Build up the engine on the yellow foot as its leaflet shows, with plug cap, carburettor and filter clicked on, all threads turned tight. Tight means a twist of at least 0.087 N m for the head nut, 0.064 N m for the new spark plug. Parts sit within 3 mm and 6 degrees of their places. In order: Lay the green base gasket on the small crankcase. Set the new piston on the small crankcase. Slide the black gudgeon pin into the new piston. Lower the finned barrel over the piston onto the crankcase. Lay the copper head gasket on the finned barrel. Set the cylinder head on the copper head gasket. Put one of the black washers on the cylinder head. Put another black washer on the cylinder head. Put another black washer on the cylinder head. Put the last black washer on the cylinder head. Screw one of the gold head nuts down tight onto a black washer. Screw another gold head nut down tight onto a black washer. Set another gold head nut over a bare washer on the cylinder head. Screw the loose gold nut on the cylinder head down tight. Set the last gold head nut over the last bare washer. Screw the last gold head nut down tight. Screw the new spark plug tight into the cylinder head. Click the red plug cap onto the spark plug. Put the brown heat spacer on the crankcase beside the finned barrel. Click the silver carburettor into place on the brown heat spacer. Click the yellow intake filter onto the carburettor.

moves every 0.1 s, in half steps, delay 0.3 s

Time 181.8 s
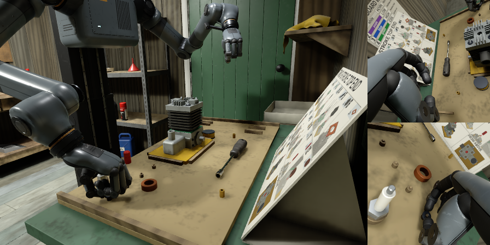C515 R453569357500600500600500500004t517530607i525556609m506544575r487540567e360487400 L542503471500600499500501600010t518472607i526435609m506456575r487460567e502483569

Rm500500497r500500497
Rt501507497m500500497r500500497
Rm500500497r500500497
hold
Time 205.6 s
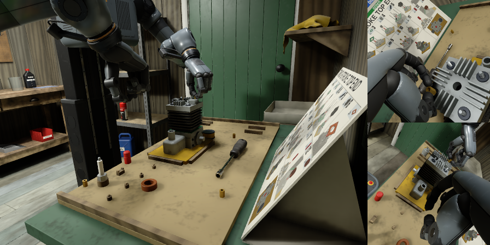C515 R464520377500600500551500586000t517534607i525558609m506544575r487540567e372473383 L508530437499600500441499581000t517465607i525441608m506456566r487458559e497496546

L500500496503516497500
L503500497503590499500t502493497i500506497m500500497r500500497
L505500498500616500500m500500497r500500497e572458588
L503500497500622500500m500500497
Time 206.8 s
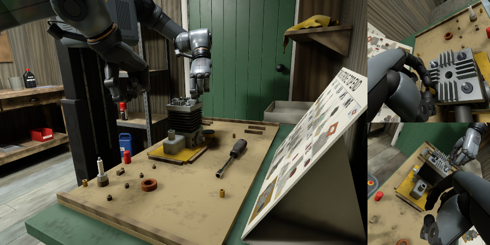C515 R464520377500600500551500586000t517534607i525558609m506544575r487540567e372473383 L508530436501600500531499595000t517464607i525443608m506456565r487458558e516476546

L495500498501620503500
L494498499501622503500t501496499i500505498m500500499r500499499
L493498501500622500500t500499500i500501500m500500499r500499500
L493498501500600500500t500501500i500499500m500500501r500501500
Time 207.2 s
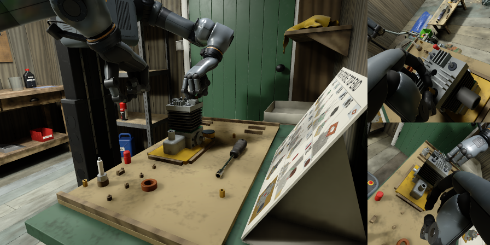C515 R464520377500600500551500586000t517534607i525558609m506544575r487540567e372473383 L507530435501600499592499540000t517463607i525442608m506455564r487458557e519470526

L497498501503514499500t500501500i500498500m500500501r500501501
L500498500503428499500
L505500504500388500500e520520601
L506500505500380500500
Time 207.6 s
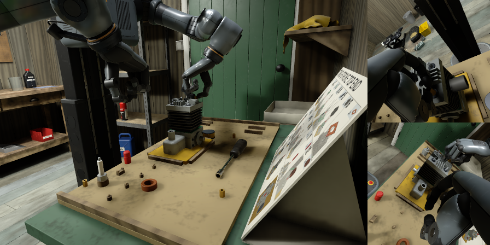C515 R464521376500600500551500586000t517534607i525558609m506544575r487540567e372473383 L506530435500600499595500470000t516465607i525442609m506455564r486458557e517467510

L505500504500380500500t501500499
L502500501497382501500
L500500500497388501500
L499500502498394499500
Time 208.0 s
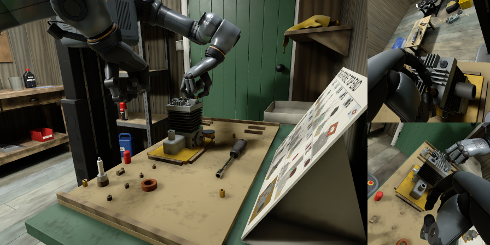C515 R464520377500600500551500586000t517534607i525558609m506544575r487540567e372473383 L507530435501600501588499547001t516465607i525440608m506455564r487458557e519471533

L501500503498394499500t500501500m500500501r500500501e456556553
L499500502498394499500
L499500502498390499500
L499500502499384497500t500500501m500501504r500501503
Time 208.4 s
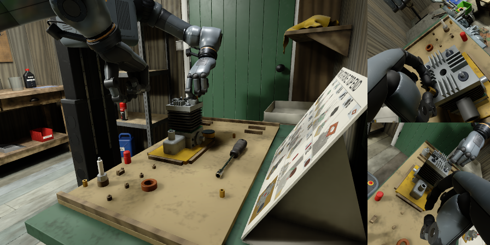C515 R464521377500600500551500586000t517534607i525558609m506544575r487540567e372473383 L508530436500600501535499594001t517465606i525441608m506455564r487458557e517475546

L499500502499380497500t500496501i499504500m500501510r500501508
L498500504501378498500r500501508
L497502503502378496500t501501500i500504500e426554411
L495502502502380496500t501499499i500501499m500500501r500500501
